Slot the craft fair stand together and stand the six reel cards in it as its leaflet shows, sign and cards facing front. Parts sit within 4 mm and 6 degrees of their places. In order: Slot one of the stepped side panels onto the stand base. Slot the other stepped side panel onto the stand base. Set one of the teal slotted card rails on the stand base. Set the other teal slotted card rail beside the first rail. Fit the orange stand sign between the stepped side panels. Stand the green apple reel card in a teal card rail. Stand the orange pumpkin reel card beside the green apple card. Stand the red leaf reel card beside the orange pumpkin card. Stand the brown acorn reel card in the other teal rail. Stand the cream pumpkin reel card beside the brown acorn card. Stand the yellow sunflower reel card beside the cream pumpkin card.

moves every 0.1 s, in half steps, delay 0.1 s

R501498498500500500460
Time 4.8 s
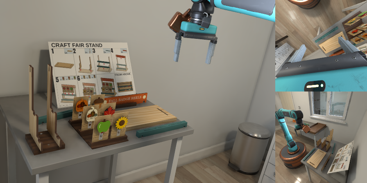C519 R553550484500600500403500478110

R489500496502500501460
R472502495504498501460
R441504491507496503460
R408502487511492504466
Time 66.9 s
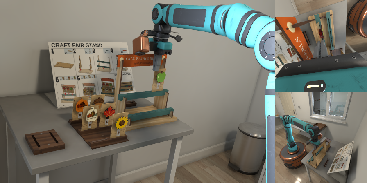C519 R528575536500600501556501417001

hold
hold
R503498499500500500517
hold
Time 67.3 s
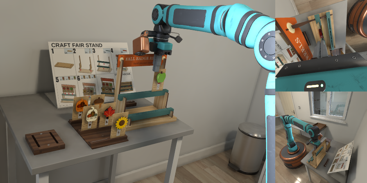C519 R528576536500600500556500417002

hold
hold
hold
R501486498
R500472496
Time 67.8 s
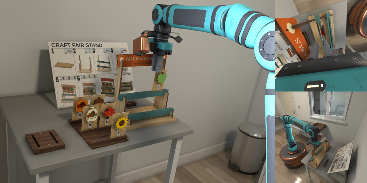C519 R528576537500600500556500417018

R491464484
R478464468
R454476443502500501500
R431488420
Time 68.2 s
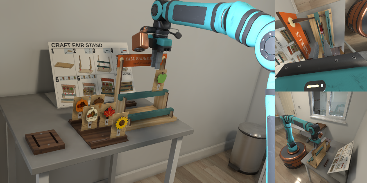C519 R526571534500600500556500417018

R411500406503500503500
R399508403
R391516407503498503500
R383520414
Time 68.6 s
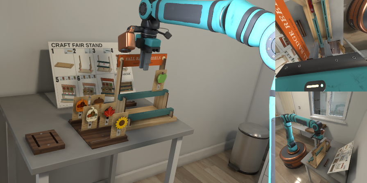C519 R512572520499600502556502417018

R378524423
R374528432501500503500
R369532445503500503500
R364534456
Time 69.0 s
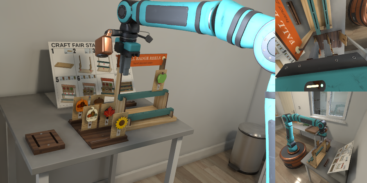C519 R492576508499600503556503417018

R363540466503500503500
R362544473503498503500
R369554471
R375564467503498503500
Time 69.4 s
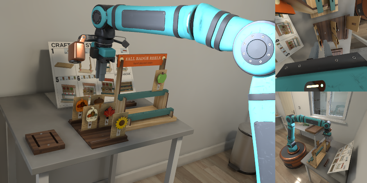C519 R470582502498600505557506418018

R396576465
R421586466
R452580474501500503500
R476568484
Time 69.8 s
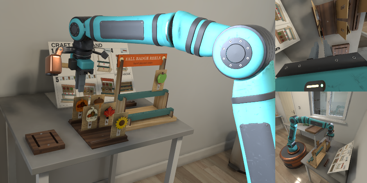C519 R454595497497600506557507418018

R490542492
R499522497
hold
hold
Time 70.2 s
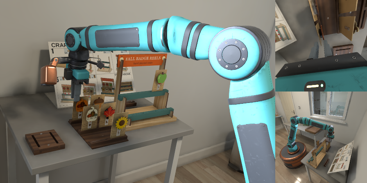C519 R452603496496600506557507418018

hold
hold
R503496499500500500482
hold
hold
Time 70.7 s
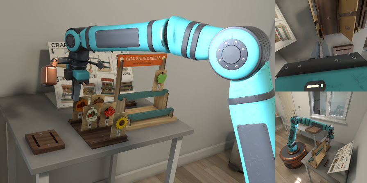C519 R452603496496600506557507418001

hold
R503490497
R503476497
R504456491
R506436481
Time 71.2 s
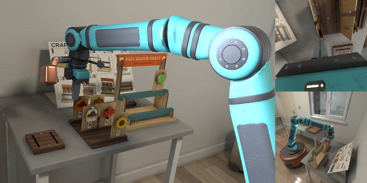C519 R452600496496600506557507418001

R514422471501500498500
R532410463
R557408465500500496500
R583410475500500496500
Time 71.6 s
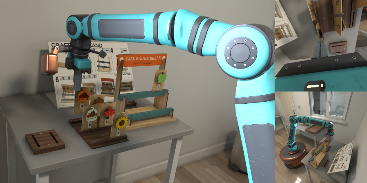C519 R456588491497600507557507418001

R603416490500500494500
R618426506500500494500
R625436522500500494500
R626446535500502494500
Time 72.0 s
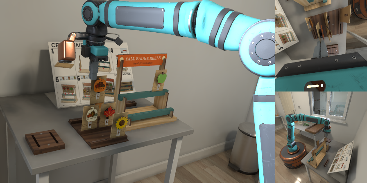C519 R470577491500600507557506418001

R625452548501502492500
R623460560499502491500
R619466569499500491500
R612472580
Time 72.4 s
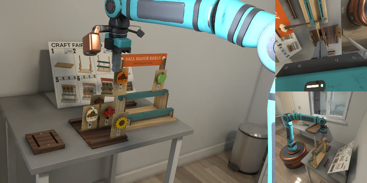C519 R492569500504600506557503418001

R606480590500500494500
R595488601500502494500
R581498604500502494500
R562510594500500494500
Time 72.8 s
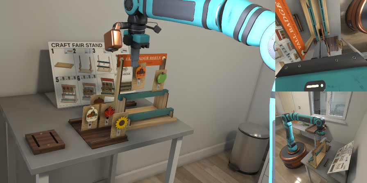C519 R506567513506600506557501418001

R543520575
R524526546501500496500
R512526524
R505516509
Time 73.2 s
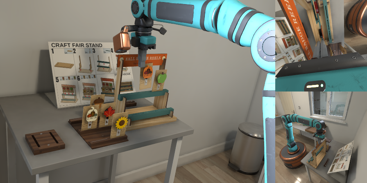C519 R512570525509599506557500418001

hold
hold
hold
R503498499
hold
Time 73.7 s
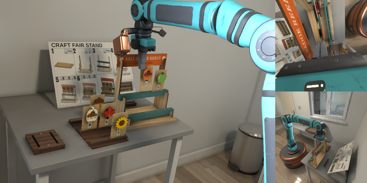C519 R513572525509599506557500418001

R503500499
R503504499
R501506498
R501506498501500503500
R501504496499500504500
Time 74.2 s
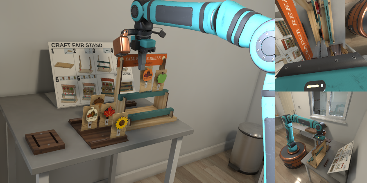C519 R512573525509599506557500417001

R504504500497500507500
R508504501494500509500
R509504504494500510500
R511504504494500510500
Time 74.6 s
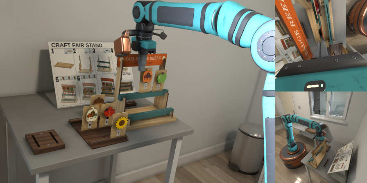C519 R513574526505600504556501417001

R509504504494500509500
R509504504495500507500
R507506503
R506506502
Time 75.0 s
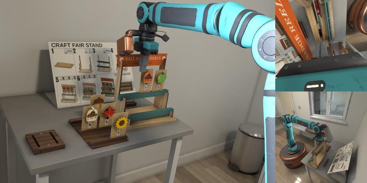C519 R514575526501600501556500417001

hold
hold
hold
R501500498499500502517
hold
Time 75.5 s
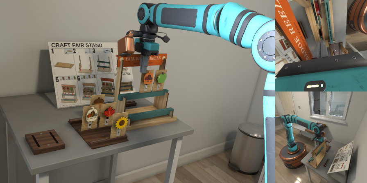C519 R514576527501600501556500417004

hold
hold
R503490499
R503476499
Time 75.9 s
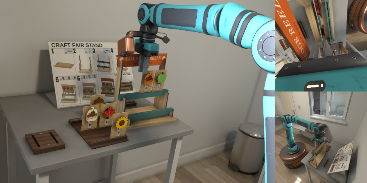C519 R514577527500600500556500417018

R497470492
R487472478502500501500
R468486455
R448500430504500501500
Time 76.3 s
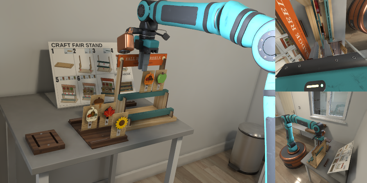C519 R513573525500600501556501417018

R431516410
R418530398503498503500
R413542394503498503500
R412552396505500504500
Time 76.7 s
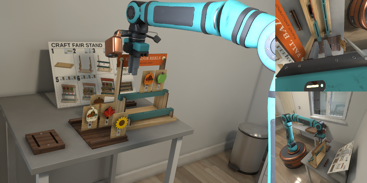C519 R502576512499600503557502418018

R414562399505500504500
R415572406
R422580415502500505500
R433586430
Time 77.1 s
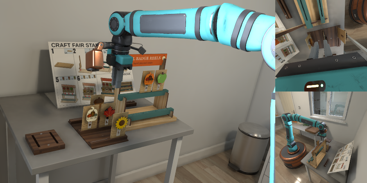C519 R488586496498600505557505418018

R452584448
R471574469501500503500
R489554485
R499530493
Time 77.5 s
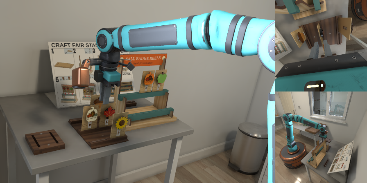C519 R480600488497600506557507418018

hold
hold
hold
hold
R502498501500500500482
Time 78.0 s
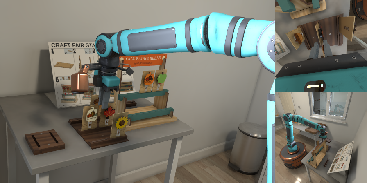C519 R480603488496600506557507418018

hold
hold
hold
R503488497
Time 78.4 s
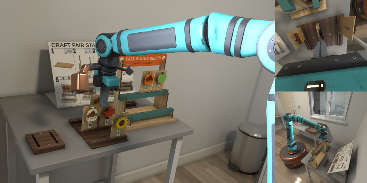C519 R479603488496600506557507418001

R503472497
R509446499
R520416504
R536394512499500497500
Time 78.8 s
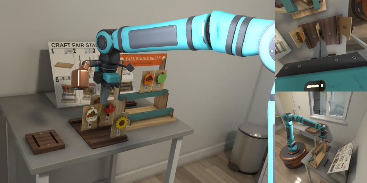C519 R480598488496600506557507418001

R556382522500500494500
R571384537500500489500
R576394557501500487500
R571410580501502486500
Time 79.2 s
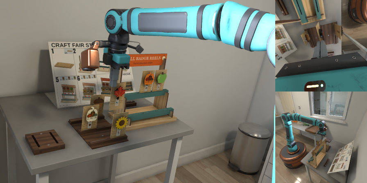C519 R490578493500600506557505418001

R560430602501502486500
R545454608501502487500
R531476601500500489500
R519496577
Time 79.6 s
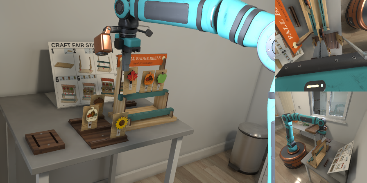C519 R497570507506600506556501417001

R511510548
R506514522
R503510508501500498500
hold
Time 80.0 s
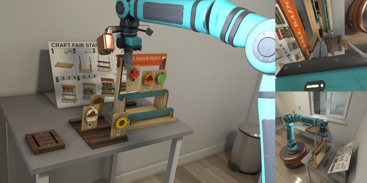C519 R499571515509599506557500418001

hold
hold
hold
R503500499
R503504499502502501500
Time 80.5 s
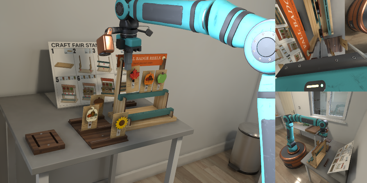C519 R498572516509599506557500418001

R503508499
R503506497501502503500
R503504499499500504500
R506502500497500507500
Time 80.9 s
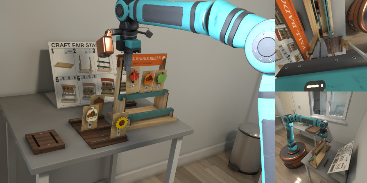C519 R499574516509599506556500417001

R507502503494500509500
R509504504494500510500
R509504504494500510500
R509508504494500509500
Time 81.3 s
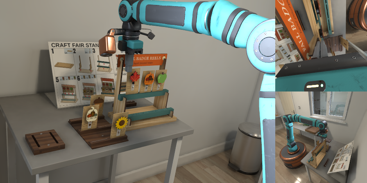C519 R500574516504600503556501417001

R501498498500500500500
R499496497
hold
hold
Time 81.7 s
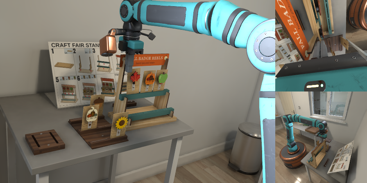C519 R499574516504600503556500417001

hold
hold
hold
hold
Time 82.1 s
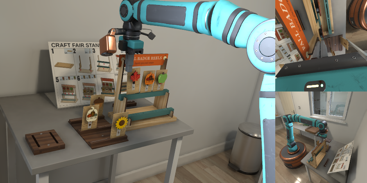C519 R499574516504600503556501417001

hold
hold
hold
hold
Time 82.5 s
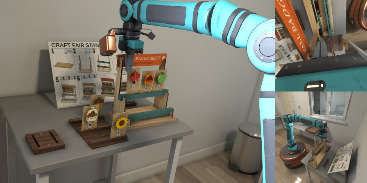C519 R499574516504600503556501417001

R503494499
R503492499
R500490496501500498500
R496492494
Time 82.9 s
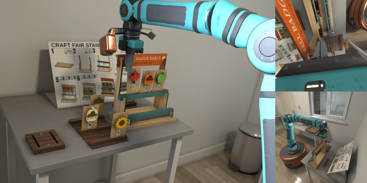C519 R499574516504600503556501417001

R493496491503500497500
R494498493503500499500
R498500495499500502500
R504500500496500505500
